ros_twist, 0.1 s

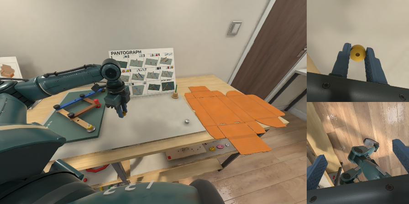R 247 -431 112, 0 0 -100, -84 -55 0, 110. L 366 303 82, 0 -1 -100, 100 10 0, 24. Base. Camera 108 34 423, 72 31 -63, 40 -92 0

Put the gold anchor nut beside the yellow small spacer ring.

right_twist: {linear: {x: 0.000, y: 0.000, z: 0.000}, angular: {x: 0.00, y: 0.00, z: 0.00}}
right_gripper: {position: 0.110}
left_twist: {linear: {x: -0.165, y: 0.163, z: 0.018}, angular: {x: 0.06, y: 0.04, z: 0.77}}
left_gripper: {position: 0.015}
cmd_vel: {linear: {x: 0.000, y: 0.000}, angular: {z: 0.00}}
